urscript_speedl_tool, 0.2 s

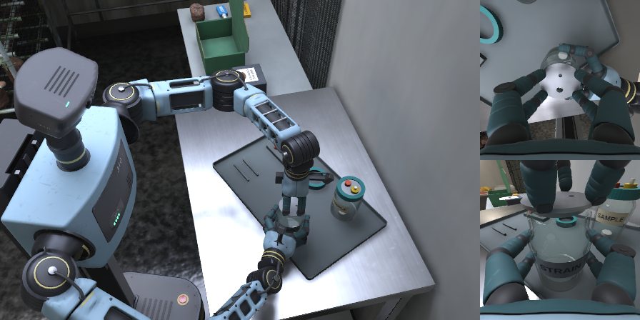R 127 1054 636, 36 17 92, 93 1 -37, 72, tips 19 -44 131, 19 44 131, -19 44 131, -19 -44 131. L 126 973 635, 0 100 0, -6 0 -100, 39, tips 19 28 130, 19 -28 131, -19 -28 131, -19 28 131. Base. Camera 1118, -1 78 63, 100 1 0

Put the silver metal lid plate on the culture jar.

speedl(in_tool([0.000, 0.000, 0.000, 0.00, 0.00, 0.00]), a=5) # right
rq_move(125) # right
set_thumb([0.000, 0.000, 0.000]) # right
set_index([0.000, 0.000, 0.000]) # right
set_middle([0.000, 0.000, 0.000]) # right
set_ring([0.000, 0.000, 0.000]) # right
speedl(in_tool([0.005, -0.007, 0.028, 0.00, -0.04, -0.04]), a=5) # left
rq_move(198) # left
set_thumb([0.000, 0.000, 0.000]) # left
set_index([0.000, 0.000, 0.000]) # left
set_middle([0.000, 0.000, 0.000]) # left
set_ring([0.000, 0.000, 0.000]) # left
set_base([0.000, 0.000, 0.00])
